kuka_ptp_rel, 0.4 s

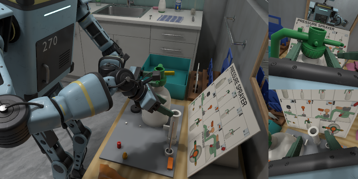R joints 75 41 -74 104 37 -48 -138, 588 -118 197, 68 39 -62, 50 -87 0, 64. L joints 49 11 -71 102 -51 -82 -102, 525 19 221, 99 11 0, 11 -99 0, 63. Torso joints 489. Base. Camera 640 -708 651, -23 80 -55, 96 29 1

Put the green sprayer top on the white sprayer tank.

R: PTP_REL {A1 0.06, A2 0.02, A3 0.03, A4 0.07, A5 0.01, A6 -0.05, A7 0.01}
L: PTP_REL {A1 0.28, A2 0.18, A3 -1.15, A4 -1.18, A5 -0.21, A6 -0.10, A7 1.74}
L: GRIP(49.0)
